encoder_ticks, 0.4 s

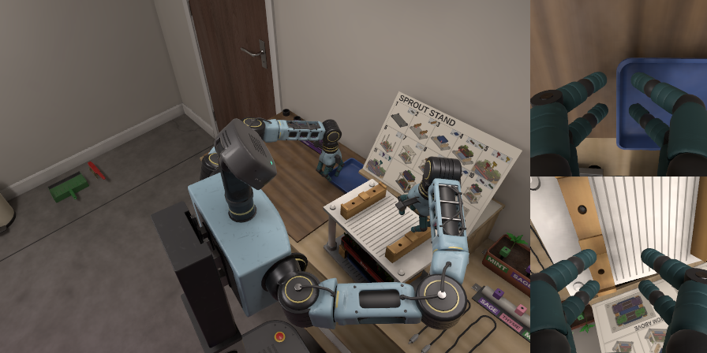R joints 98 42 -80 93 104 -95 -30, 493 -136 335, 0 21 -98, 10 97 21, 42, tips 18 -29 131, 19 29 131, -19 29 131, -19 -29 131. L joints 71 48 -86 65 82 -75 -153, 556 357 69, 0 0 -100, 99 17 0, 22, tips 19 19 131, 19 -19 131, -19 -19 131, -19 19 131. Torso joints 707. Base. Camera -136 -631 1254, 27 66 -70, 88 -47 -10
3165,2527,1132,3111,3234,971,1704,42,18,-29,131,19,29,131,-19,29,131,-19,-29,131,2857,2589,1068,2787,2986,1190,312,22,19,19,131,19,-19,131,-19,-19,131,-19,19,131,707,0,0,2048

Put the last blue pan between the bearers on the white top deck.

3165,2526,1132,3111,3234,971,1704,41,18,-28,130,19,29,131,-19,29,131,-19,-29,131,2831,2536,1066,2749,2971,1217,330,22,19,19,131,19,-19,131,-19,-19,131,-19,19,132,707,0,0,2048
